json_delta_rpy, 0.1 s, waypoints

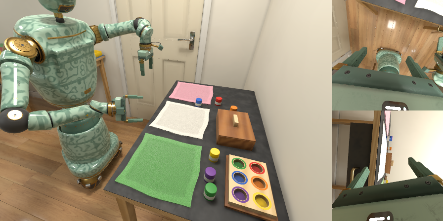R 582 -117 843, 89 45 -9, -5 30 95, 110. L 517 132 952, 0 0 -100, 0 -100 0, 110. Base. Camera 907 -728 1298, -24 79 -56, 95 30 1

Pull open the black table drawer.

{"right": {"position": {"x": -19.2, "y": -57.1, "z": -74.2}, "rotation": {"roll": 8.3, "pitch": 12.3, "yaw": -19.4}}, "left": {"position": {"x": 0.1, "y": 0.0, "z": -0.2}}, "base": {"forward": -0.8, "left": 0.3, "turn_left": 0.0}}
